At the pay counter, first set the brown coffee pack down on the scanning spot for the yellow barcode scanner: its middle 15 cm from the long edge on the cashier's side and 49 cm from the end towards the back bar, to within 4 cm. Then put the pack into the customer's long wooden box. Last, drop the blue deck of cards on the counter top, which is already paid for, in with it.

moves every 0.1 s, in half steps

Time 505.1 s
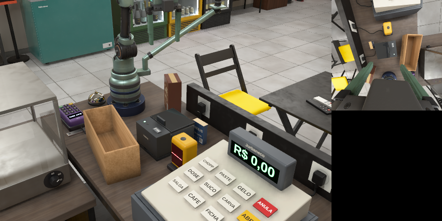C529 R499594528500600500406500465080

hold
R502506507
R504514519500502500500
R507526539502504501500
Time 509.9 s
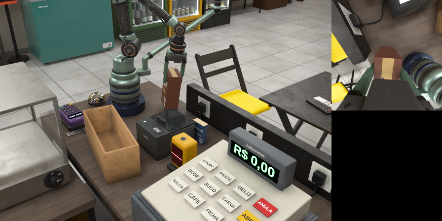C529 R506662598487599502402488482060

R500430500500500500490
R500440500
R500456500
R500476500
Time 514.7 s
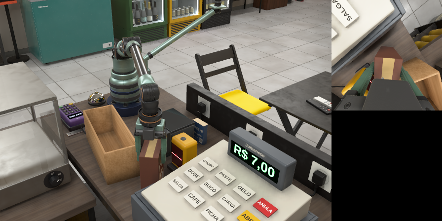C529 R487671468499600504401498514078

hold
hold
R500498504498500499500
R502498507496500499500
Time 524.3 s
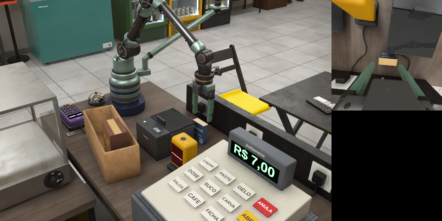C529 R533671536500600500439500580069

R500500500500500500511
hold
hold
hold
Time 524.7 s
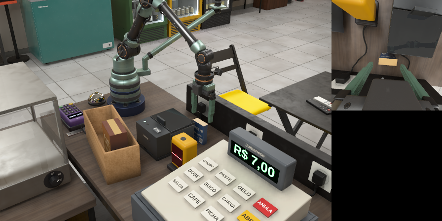C529 R533671536500600500439500580080

R498506499
R496516500
R493530502
R495544502500502500500
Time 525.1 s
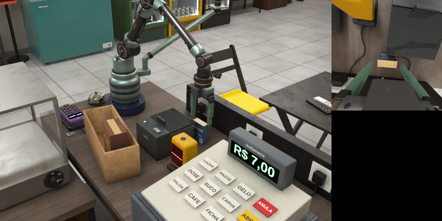C529 R532675536500600500440500580080

R497550501
R500548500
R500538500
R500530500
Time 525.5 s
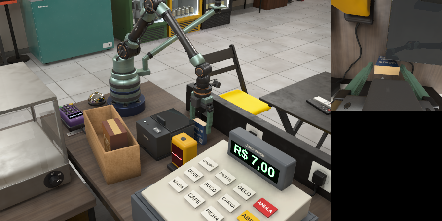C529 R532684536500600500440500580080

R500518500
R500508500
hold
hold
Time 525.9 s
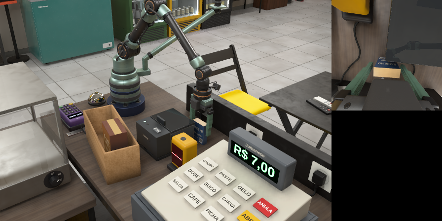C529 R532686536500600500440500580080

hold
R500500500500500500479
hold
hold
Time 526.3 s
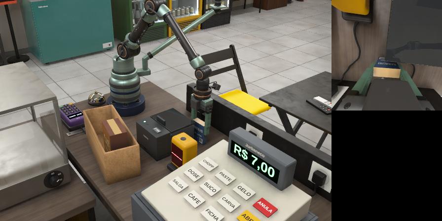C529 R532686536500600500440500580062

hold
R500494500
R500484500500500500496
R500472500
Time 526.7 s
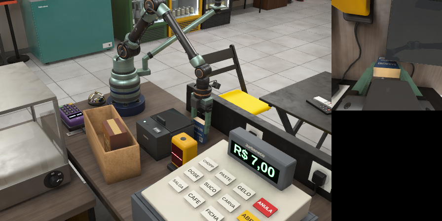C529 R532684536500600500440500580062

R500464500
R500454500
R500446500
R500448500
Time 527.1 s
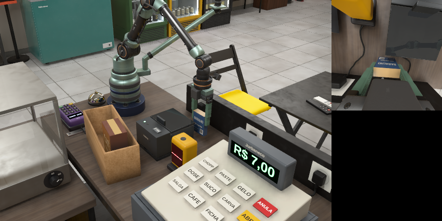C529 R532674536500600500440500580062

R500458500
R500474500
R500488500
hold
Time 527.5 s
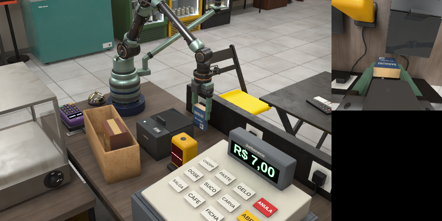C529 R532669536500600500440500580062

hold
R500484500
R500466500
R500442500498504499500
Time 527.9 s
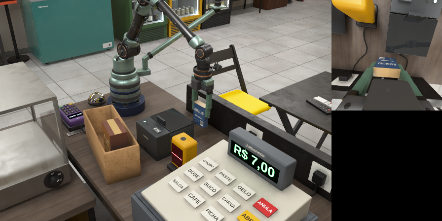C529 R532665536500600500440500580062

R495426502498508499500
R482416502498514499500
R466418500498518499500
R443430498500524500500
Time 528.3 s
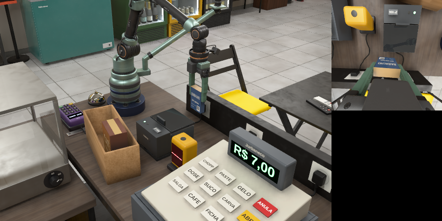C529 R527648536501600499449502586062

R420444497500526500500
R401460495502528501500
R393472494502530501500
R390482492502530501500
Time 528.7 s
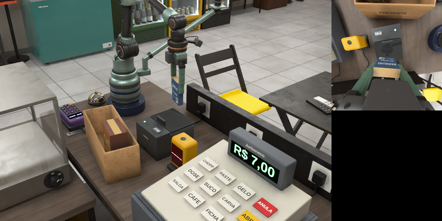C529 R507640535501600499468502595062

R388488492502530501500
R387494489504530501500
R388500490502530501500
R388504490502530501500
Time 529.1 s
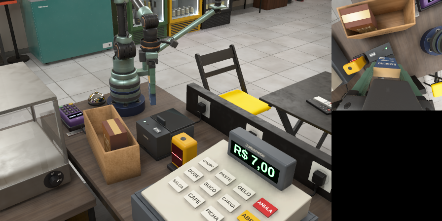C529 R484639533500600499489501599062

R389506488502530501500
R387508487502528501500
R389512488500528500500
R391518489500528500500
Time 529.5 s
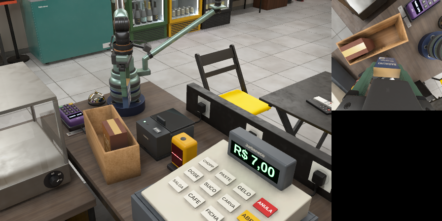C529 R461641531500600500510500599062

R395524488500528500500
R412530490500526500500
R432538493500520500500
R459546495500512500500
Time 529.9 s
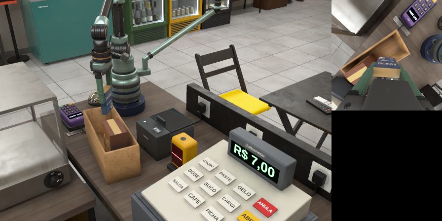C529 R445646529500600500526500597062

R480552497
R493566497500502500500
R496578499
R500586500
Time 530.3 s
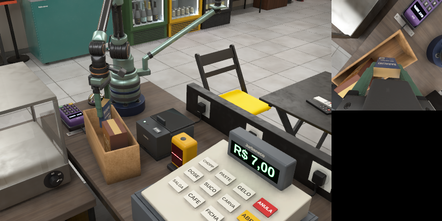C529 R443662529500600501528499596062

R500586500
R501580498
R501572498
R500556500
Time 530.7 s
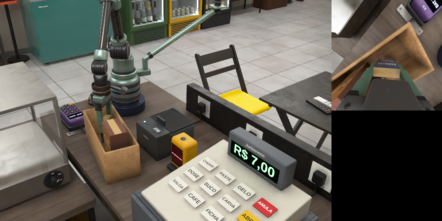C529 R443678529500600501528499596062

R500540500
R500528500
R500522500
R500512500
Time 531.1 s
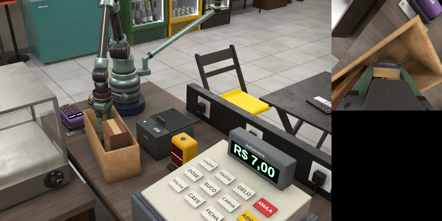C529 R443684529500600500528500596062

R500504500
hold
hold
R500504500500500500517
